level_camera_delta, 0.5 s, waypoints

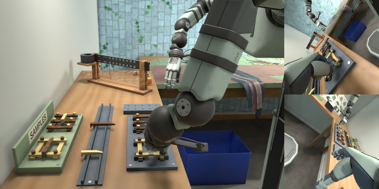R 145 331 1062, 1 100 0, -38 1 -92, 81, tips 13 -10 103, 18 89 104, 3 90 105, -11 90 102. L 36 373 561, -12 98 16, 4 16 -99, 0, tips 29 -58 81, 17 -36 53, 4 -34 54, -8 -32 49. Base. Camera 399, 0 34 94, 100 -1 0

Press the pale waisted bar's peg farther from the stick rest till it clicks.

R499500500 L501513498499500500500t499505507i500501501m500500500r500500500 B500500500
